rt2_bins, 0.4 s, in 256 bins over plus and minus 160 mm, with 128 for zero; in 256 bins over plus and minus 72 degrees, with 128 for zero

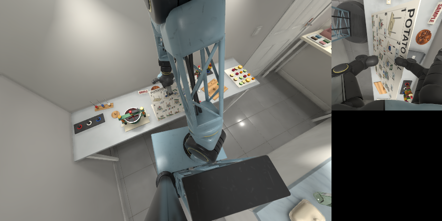R 508 72 300, 0 1 -100, 98 19 0, 39, tips 0 -32 158, 30 125 157, 0 30 160, -30 122 159. Base. Camera 1 190 983, 44 -10 -89, -22 -97 0

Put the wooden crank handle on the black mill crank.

0 142 53 127 128 128 128 190 128 128 128 128 128 128 128 128 128 128 128 128 128 128 128
